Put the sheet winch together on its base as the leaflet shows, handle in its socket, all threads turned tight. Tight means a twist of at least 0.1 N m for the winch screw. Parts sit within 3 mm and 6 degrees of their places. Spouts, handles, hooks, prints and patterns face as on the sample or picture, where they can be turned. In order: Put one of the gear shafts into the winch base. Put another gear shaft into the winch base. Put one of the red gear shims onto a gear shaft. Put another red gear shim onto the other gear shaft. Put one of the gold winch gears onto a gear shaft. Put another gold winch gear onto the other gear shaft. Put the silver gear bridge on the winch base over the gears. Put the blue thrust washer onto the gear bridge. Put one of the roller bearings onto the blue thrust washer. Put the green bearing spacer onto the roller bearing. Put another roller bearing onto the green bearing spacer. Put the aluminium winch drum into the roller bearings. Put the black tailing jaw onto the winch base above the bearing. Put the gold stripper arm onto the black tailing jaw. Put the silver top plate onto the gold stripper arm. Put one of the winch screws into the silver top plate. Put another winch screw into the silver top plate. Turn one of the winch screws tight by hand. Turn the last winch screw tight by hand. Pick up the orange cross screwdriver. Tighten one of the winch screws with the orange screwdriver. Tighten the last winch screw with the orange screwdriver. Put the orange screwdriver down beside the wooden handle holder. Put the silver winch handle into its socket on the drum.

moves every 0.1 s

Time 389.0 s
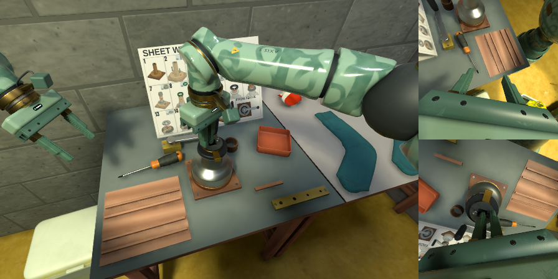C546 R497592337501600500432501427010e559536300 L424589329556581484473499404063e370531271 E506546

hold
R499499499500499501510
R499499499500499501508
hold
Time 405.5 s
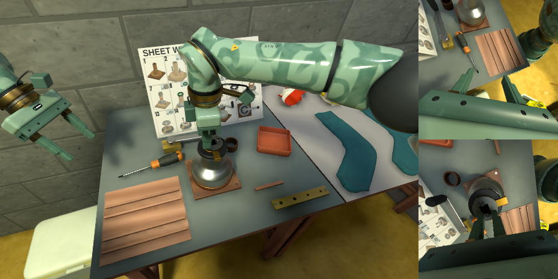C546 R496592337500600501524501403018e559532300 L424589329556581484473499404063e370531271 E506546

R500499500500447500500
R500499499500447500500
R500499499500447500500
R500500500500447500500
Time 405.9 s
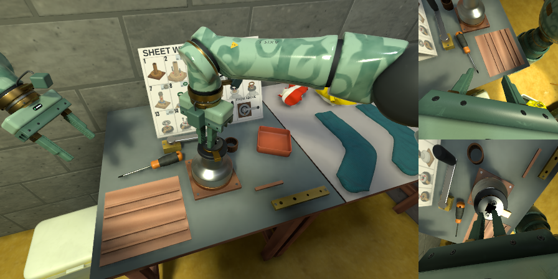C546 R496592337500600501586500450018e559529299 L424589329556581484473499404063e370531271 E506546

R500500500499447500500
R500499500500447500500
R500499499500447500500
R501499499500446500500
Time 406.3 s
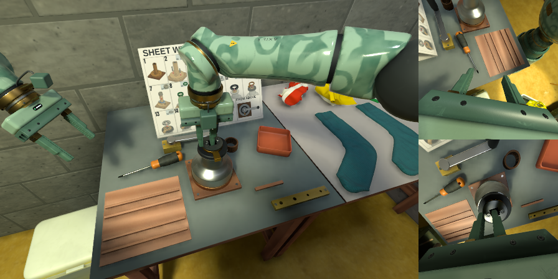C546 R496592337500600501596499527018e558527299 L424589329556581484473499404063e370531271 E506546

R500499499500446500500
R500500500500447500500
R500499500499447500500
R500499500500447500500
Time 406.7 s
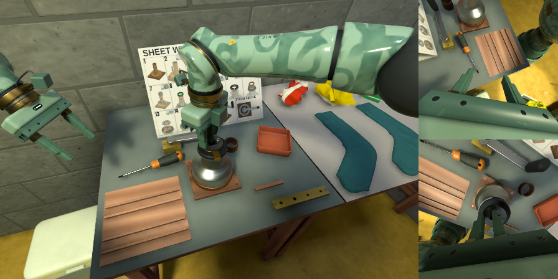C546 R496592337500600501548499588018e557526299 L424589329556581484473499404063e370531271 E506546

R500500499500447500500
R501500499500447500500
R500499499500447500500
R500499499499447500500
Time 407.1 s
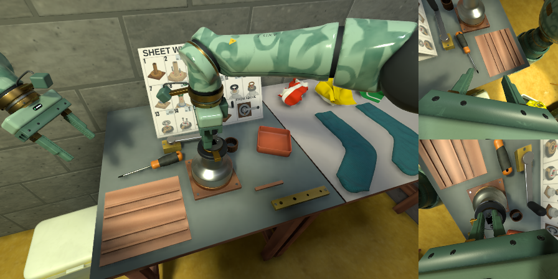C546 R496592337500600501470499595018e557524298 L424589329556581484473499404063e370531271 E506546

R500499500499447500500
R500499500500447500500
R500500499500446500500
R500500499500446500500
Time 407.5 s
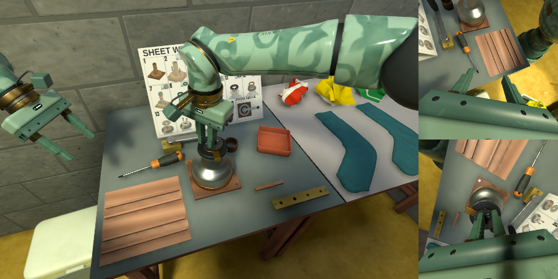C546 R496592337500600501411500545018e557523298 L424589329556581484473499404063e370531271 E506546

R500499500500448500500
R501499500500455500500
R501499499500464500500
R500500499500479500500
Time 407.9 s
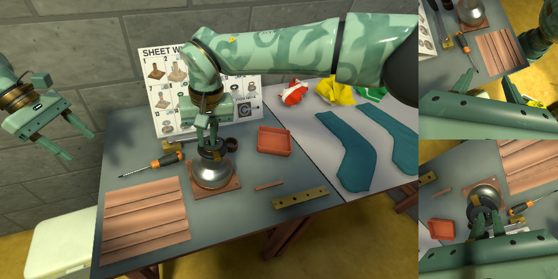C546 R496592337500600501402500479018e557523298 L424589329556581484473499404063e370531271 E506546

hold
hold
R500499500500501500483
hold
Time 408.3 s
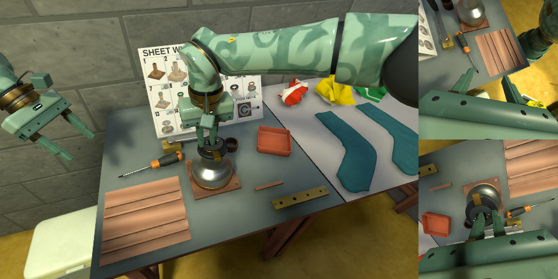C546 R496592337500600501404500473013e557523298 L424589329556581484473499404063e370531271 E506546

R500499499500500500500
hold
R500499499500502500500
R500499499500515500500
